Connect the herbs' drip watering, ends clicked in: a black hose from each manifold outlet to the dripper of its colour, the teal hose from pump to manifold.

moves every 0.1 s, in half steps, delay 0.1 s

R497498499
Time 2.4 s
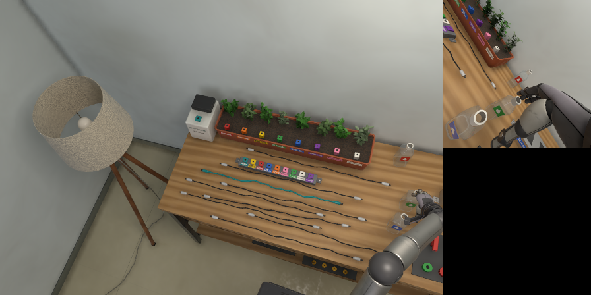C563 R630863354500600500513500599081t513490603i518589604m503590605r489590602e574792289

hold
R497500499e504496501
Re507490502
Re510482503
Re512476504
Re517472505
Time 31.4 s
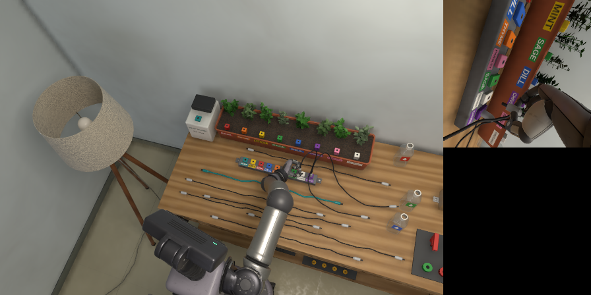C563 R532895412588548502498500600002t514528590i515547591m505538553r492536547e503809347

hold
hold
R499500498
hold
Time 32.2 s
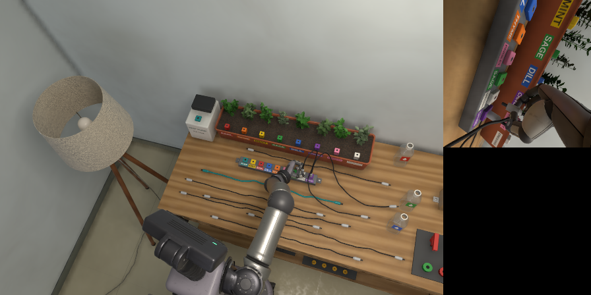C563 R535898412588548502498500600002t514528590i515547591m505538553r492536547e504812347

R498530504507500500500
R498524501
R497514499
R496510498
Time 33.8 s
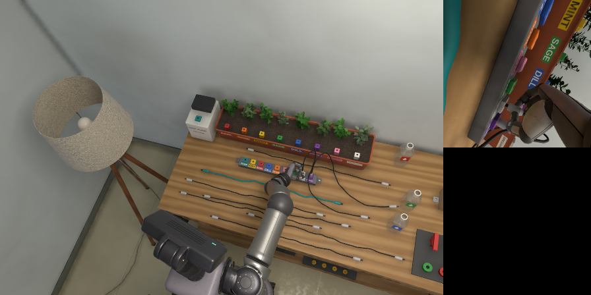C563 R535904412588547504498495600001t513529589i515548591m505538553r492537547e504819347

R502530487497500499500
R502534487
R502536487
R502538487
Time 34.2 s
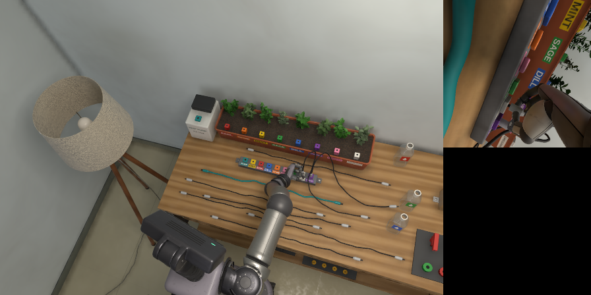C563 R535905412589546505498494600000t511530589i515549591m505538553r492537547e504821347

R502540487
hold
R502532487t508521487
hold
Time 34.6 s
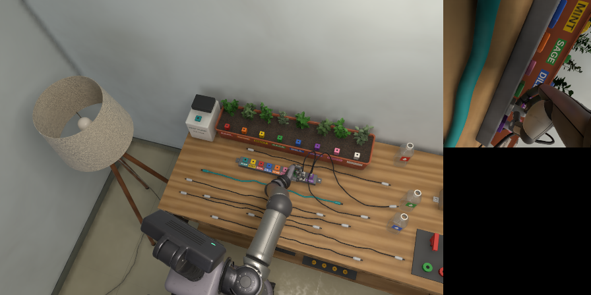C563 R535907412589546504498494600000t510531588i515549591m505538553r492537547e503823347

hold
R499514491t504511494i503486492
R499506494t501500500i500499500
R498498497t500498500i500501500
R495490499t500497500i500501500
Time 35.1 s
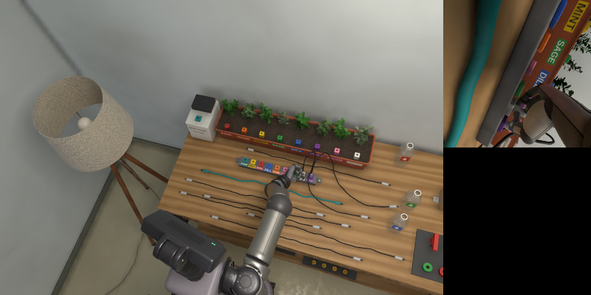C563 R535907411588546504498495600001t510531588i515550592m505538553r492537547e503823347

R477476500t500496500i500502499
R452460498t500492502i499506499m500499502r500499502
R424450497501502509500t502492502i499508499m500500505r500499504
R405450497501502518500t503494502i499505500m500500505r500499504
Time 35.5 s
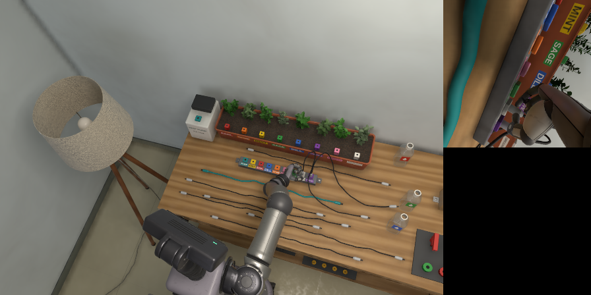C563 R532904411588547504498496600007t510526588i515554591m505537553r492536547e503819348

R393458497504504530500m500500505r500499505
R390464499505506539500t502499500m500500504r500499504e498456497
R387470498505506544500m500499504r500499504
R387472498504506546500t501500500
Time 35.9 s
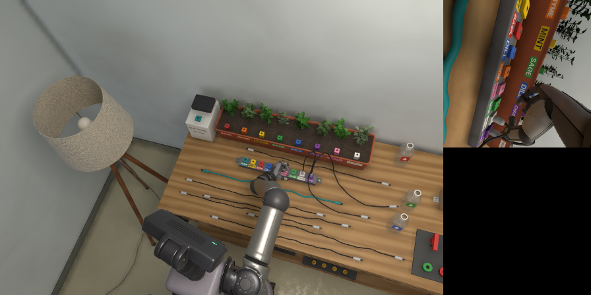C563 R515898411581559503501494600015t513520590i514559591m505537560r492535553e500810348

R387472498506506548500
R387474498506508548500
R387476498507508547500
R388478500507506547500
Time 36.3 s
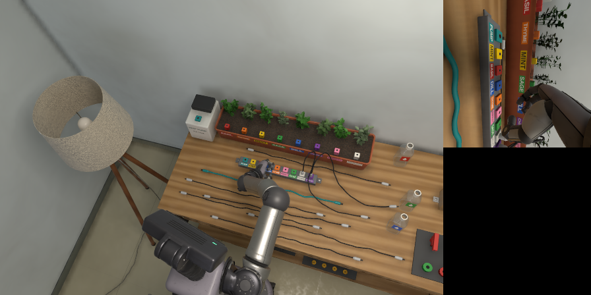C563 R496894411562578503506492599015t514520590i514559591m505536562r492534555e500805347

R387484498507506547500e500500500
R389486497506506548500e501508502
R389492497506506548500
R389494497506506548500
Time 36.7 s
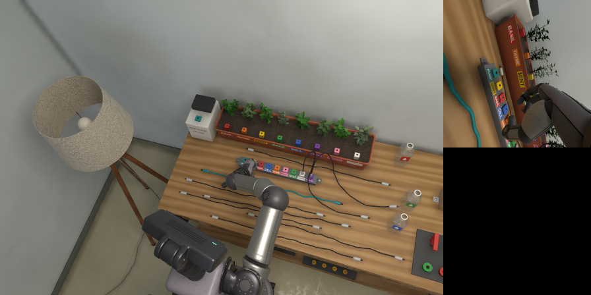C563 R477892411539592504513490599015t514520590i514559591m505536562r492534555e500804348

R387500498506506548500
R389502497504506546500
R389506497507506547500
R387510495507506547500
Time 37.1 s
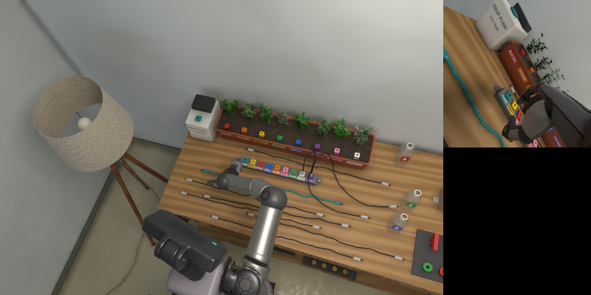C563 R458891412513599506519491598015t514520590i514559591m505536562r492534555e498807349

R387512495507506547500e481548511
R387514495506508548500e478554511
R387514495506506548500e478558511
R387516495506506548500
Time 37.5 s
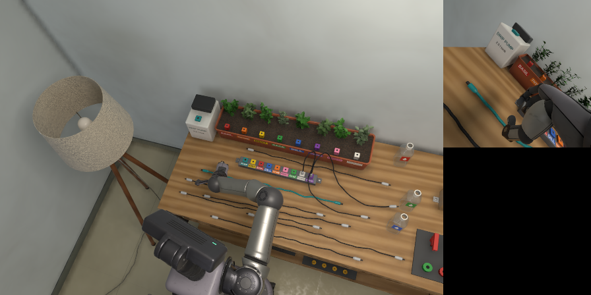C563 R438893411487599510525493597015t514520590i514559591m505536562r492534555e495814351

R387516495507506547500
R387520495506506545500
R398536498506506541500
R412552501505504532500
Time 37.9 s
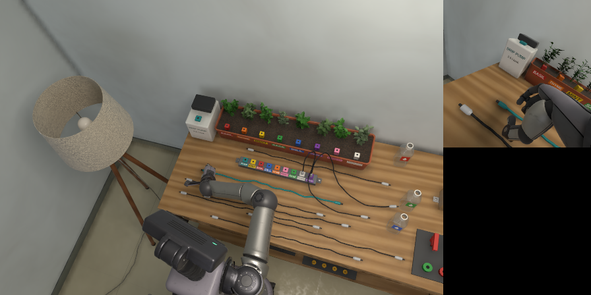C563 R419896411461591514530497595015t514520590i514559591m505536562r492534555e490824352

R437562503e451578492
R458562504
R476544503
R489526502501500502500
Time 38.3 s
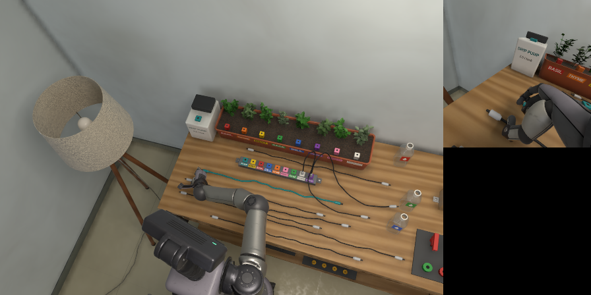C563 R406905412449585517532500595015t514520590i514559591m505536562r492534555e482836351

hold
hold
hold
hold
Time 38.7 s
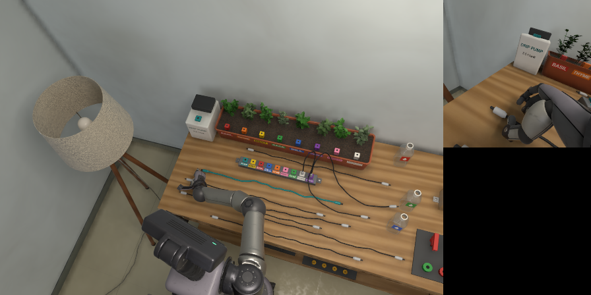C563 R405908412449584517532500595015t514520590i514559591m505536562r492534555e480839351

R487512501500502500500t500502500i500498500
R475524505t501510497i502490496m500500498r500500499
R467534508t500503499i500497499m500501500r500499500
R469536507t501511496i502490496m500500499r500500499
R478534506t500497502i499503502m500500501r500500501
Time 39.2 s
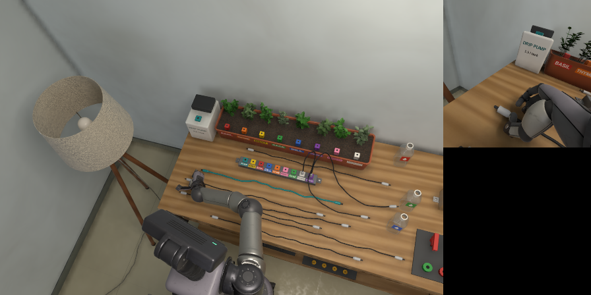C563 R402912413449584518532500595006t514526589i515553589m505536561r492534555e475841350

R488528503t500501500i500496500m499500500r500500499
R496518500t500494503i499505503m500500501r500500501
Rt500497501
Rt500497501
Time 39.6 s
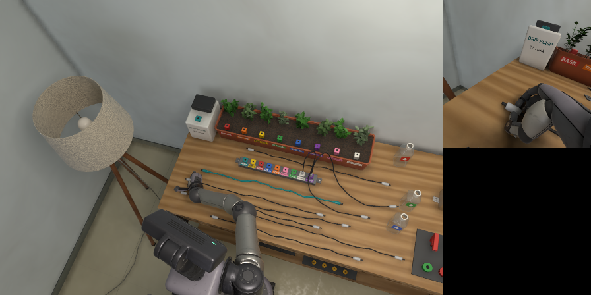C563 R399917414449584518532500595005t514526589i515552590m505536562r492534555e470845349

hold
hold
hold
Rt500498500
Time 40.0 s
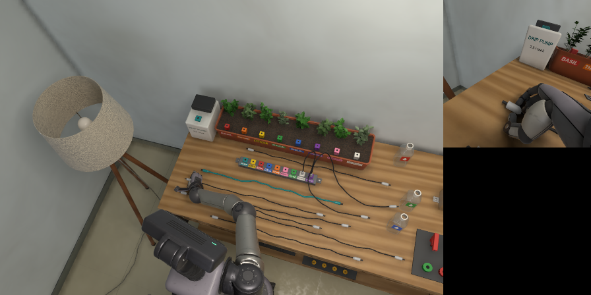C563 R399917414449584518532500595009t515524590i515555591m505536562r492534555e470845349

Rt500504500i500496500
R500500500i500495500
R500498500
Ri501495500
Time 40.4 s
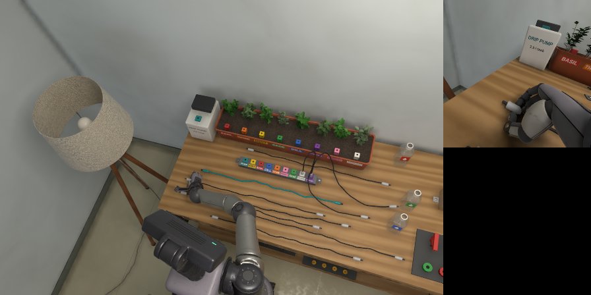C563 R399917414449584518532500595005t515526590i515552592m505536562r492534555e470845349

R500490500t500498500i500499500
R504464500499500498500t500505497i501493496m500500499r500500499
R516438500499500494500t501511494i502489493m500500497r500500497
R542420500497498479500t501508497i502492496
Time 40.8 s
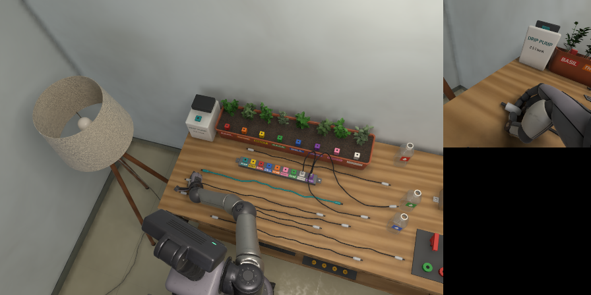C563 R399915414449584517532500595004t515527590i515549591m506536562r492534555e471844349

R570418500494494466500t501506498i501494498m500500497
R592426501493492457500m500500497r500500498e552410517
R603438501491492454500t501508497i501492496r500500498e548416511
R608452501492492451500t501510495i502490494m500500497r500500498e544426504
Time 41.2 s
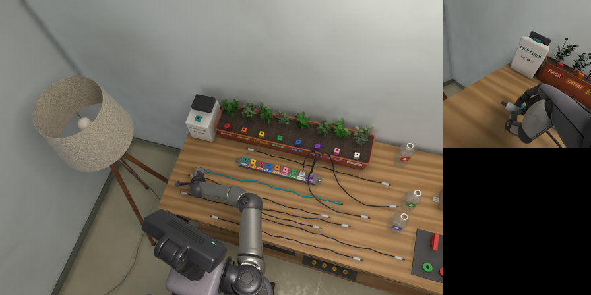C563 R410903414462591514530497595002t515528590i516548591m506536558r492534552e479830353

R612464500492492451500t501511494i502489493r500500498e540434501
R615476501492492451500t501512494m500500497r500500498
R619482501492492451500t501507497i500493496r500501498
R620486502492492451500t501506498i498495498r500501498
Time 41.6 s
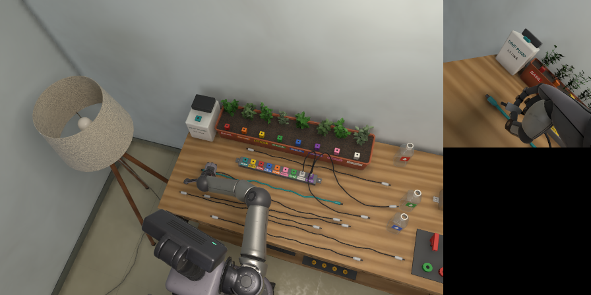C563 R429897414488599509525494597001t514528590i519547591m506537555r492534550e486819353

R620488502492492451500i498495497m500501499
R620490502492492451500t502506497m500501499r500501499
R619490501492492451500r500501499e525474492
R621492500492494451500
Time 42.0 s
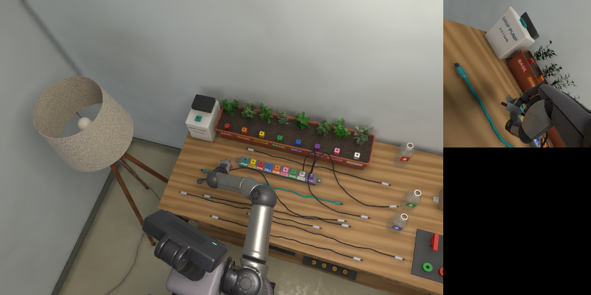C563 R450895414515599504518493598002t514528590i515548591m506537553r492535548e490811352

R621492500493494450500
R619492501493492450500
R620492502492492451500
R620492502492492451500
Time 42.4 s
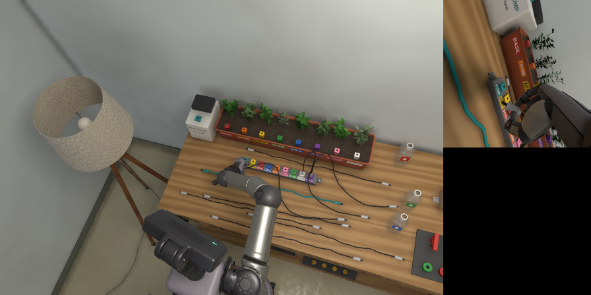C563 R471893414542591501512493599003t515528590i515548591m506538553r492536547e494808350

R622492501492492451500
R621492500493492450500
R621494500493494450500e513500495
R621494500493492450500e516506495
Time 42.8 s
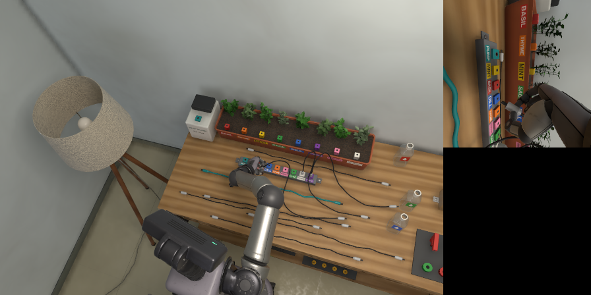C563 R492892415565576500506496600003t515528590i515548591m506538553r492536547e496805349

R619498501493492453500e517514497
R615508501494494459500
R602522499495496468500
R582534500497498479500
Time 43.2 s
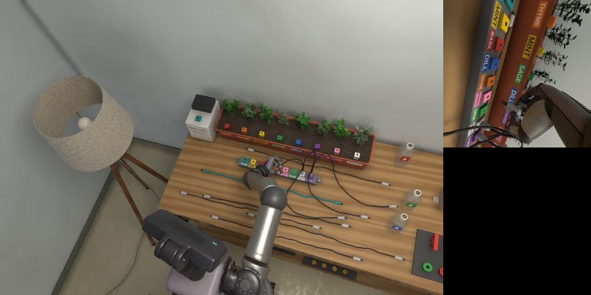C563 R513891415583556500501499600003t515528590i515548591m506538553r492536547e499807349

R557538498498498489500
R532528499
R513516499
hold
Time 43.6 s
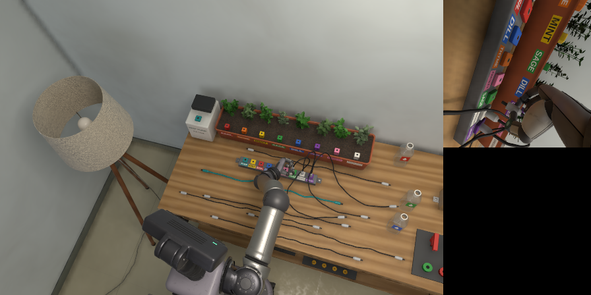C563 R525897415588548500499501600003t515528590i515548591m506538553r492536547e500813349

hold
hold
hold
hold
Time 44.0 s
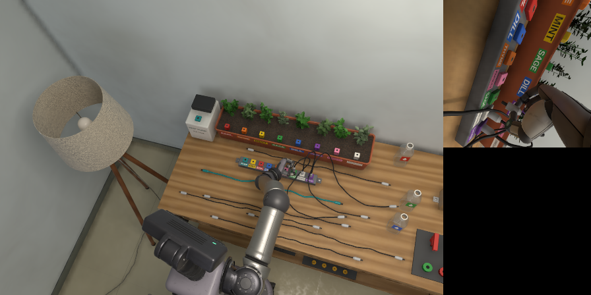C563 R525898415588548500499500600003t515528590i515548591m506538553r492536547e501814349

hold
R497496499
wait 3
R498502501503500493500
R499508503506500487500
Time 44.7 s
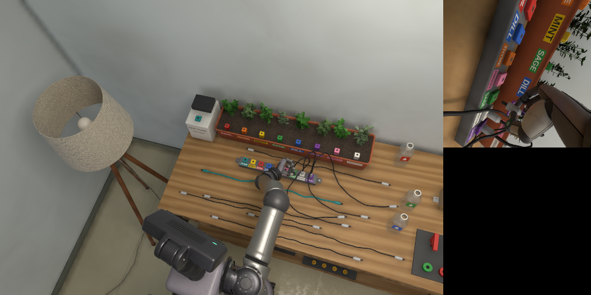C563 R525897415587548500499500600003t515528590i515548591m506538553r492536547e500814349

R498514504507500484500
R499518503506500487500
R498518501
R499518498
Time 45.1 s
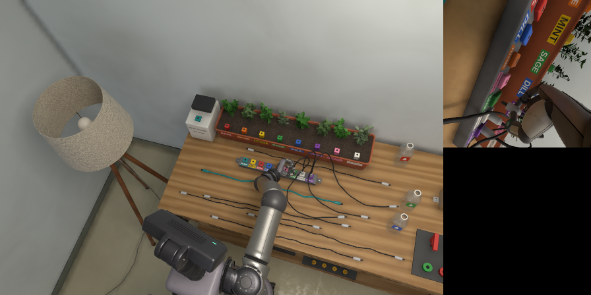C563 R525899416591542502499497600003t515528590i515548591m506538553r492536547e498818350

R499512498
R499510498
R497508499
R497508499i501493497
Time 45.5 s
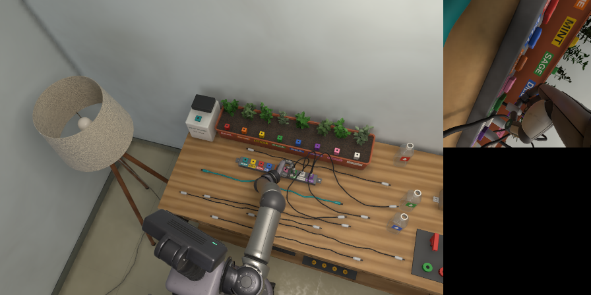C563 R526902416591541502499497600002t515528590i515548591m506538553r492536547e497821350

Rt501508497i502492496
Rt502510496i502490495
Rt502511495i502489494
Rt503513494i502488493
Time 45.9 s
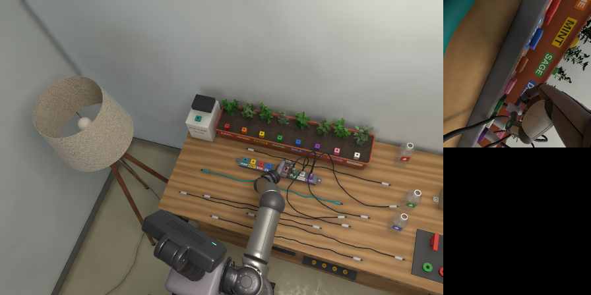C563 R525902416591541502499496600002t514528589i516548591m506538553r492536547e497822350

Rt503514493i502487492
hold
hold
R500506496t504521487i504481486
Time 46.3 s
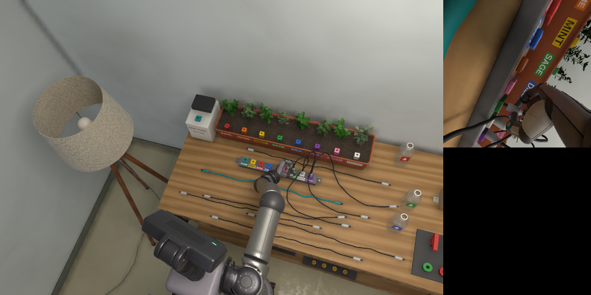C563 R525902416591541502499496600002t513528589i516548591m506537553r492536547e497822350

R502512492t505522486i505480485
R504516491t505523485i505479484
R504520488
R502522487
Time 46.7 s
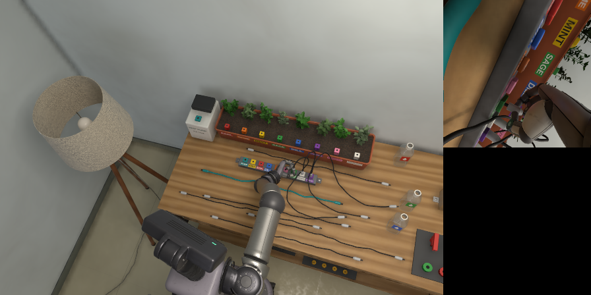C563 R526903415591541503499496600001t513529589i516548590m506537553r492536547e497822350

R502526487
R502528487
R502532487
R502534487
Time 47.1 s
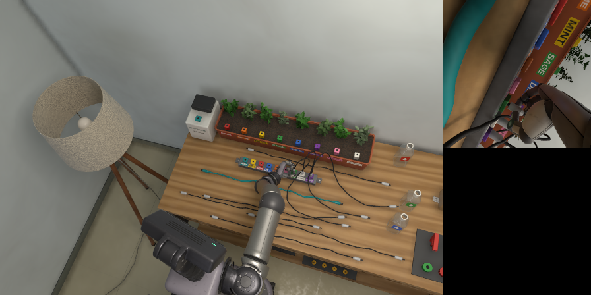C563 R526904415592540503499495600000t512530588i515548591m506537553r492536547e497824350

R502536487
R502532487
hold
hold
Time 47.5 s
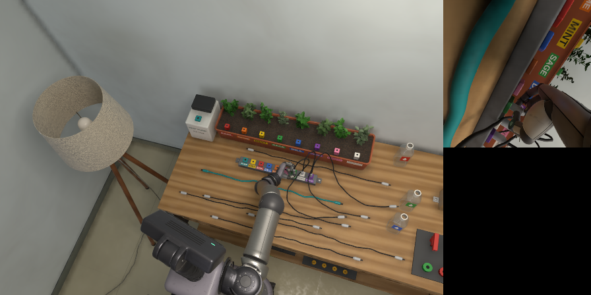C563 R526906415592540503499494600000t511531587i515549591m506538553r492536547e497825350

hold
Rt507519489i505477484
R500516493t504510496i503488494
R499506494t500499500i500499500
R498498497t500498500i500501500
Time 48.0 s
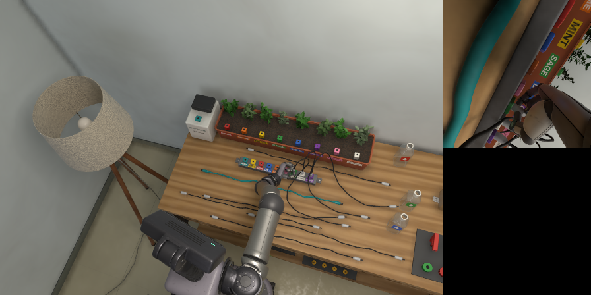C563 R526906414591541503499495600000t509532587i515550592m506538553r492536547e497826350

R496490500t500497500i500501499
R476472498t500496501i500502499
R451458497499500503500t501491501i499506499m500499503r500499502
R425452491500502512500t503492503i499507500m500499506r500498505
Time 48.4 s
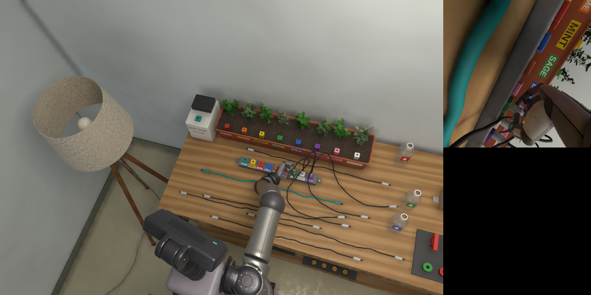C563 R524904414591541502499497600005t509528587i515554591m506537553r492536547e497823350

R411452488502502522500t504494502i500505500m500499506r500498505e500444500
R408460483504504535500i500501500m500500505r500499505
R413466480504504542500t502499501m500500504r500500504
R417470478504504546500
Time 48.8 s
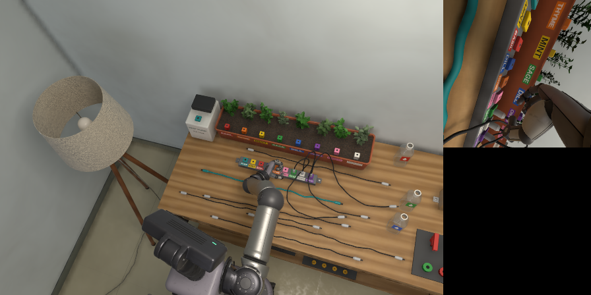C563 R510898413585553502501495600015t513521590i514559591m506536560r492534553e496814350

R418472477506506548500
R418474477506506548500r500500501
R419476478506506548500
R419478478506504548500
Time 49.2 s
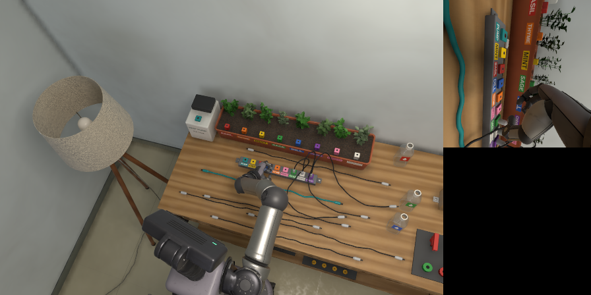C563 R496894409567574502506493600014t514520590i514559591m506536562r492534555e499807348

R421480477506504548500
R420484476506504548500
R420488476504506549500
R420492476504506549500e528506488
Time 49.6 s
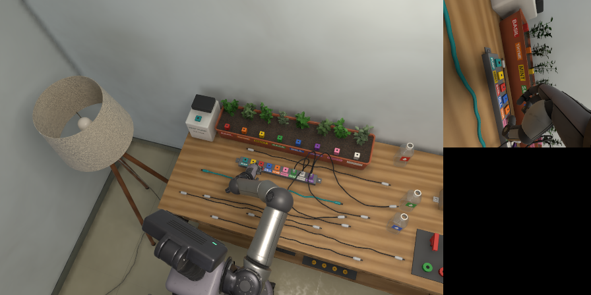C563 R482892406545589503510492599014t514520590i514559591m506536562r492534555e503803346

R422496475504504546500e526510489
R422498475504504546500e529522490
R422502475506504548500e525526492
R422504475506506548500
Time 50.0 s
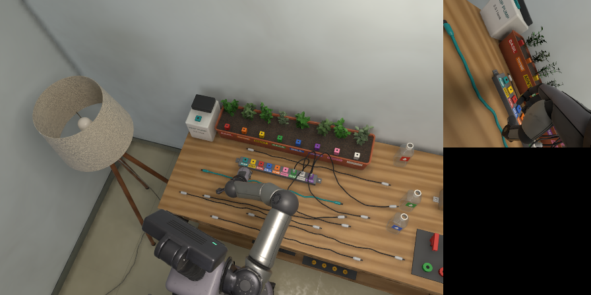C563 R468891402519598505515493599014t514520590i514559591m506536562r492534555e507804344

R422508475506506548500
R422510475506504548500
R421512473506504548500
R422514475506504548500
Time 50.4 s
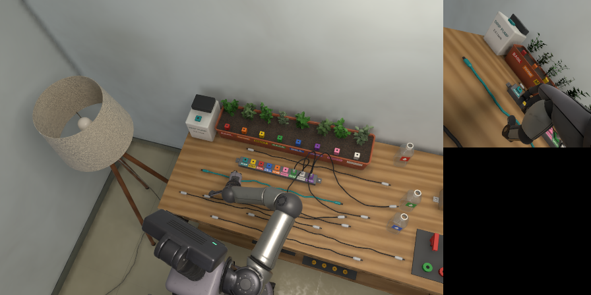C563 R455893398492599508520494598014t514520590i514559591m506536562r492534555e511809343

R421514473506504548500
R421516473504504549500
R421520473506504548500e507582491
R424536478505504544500
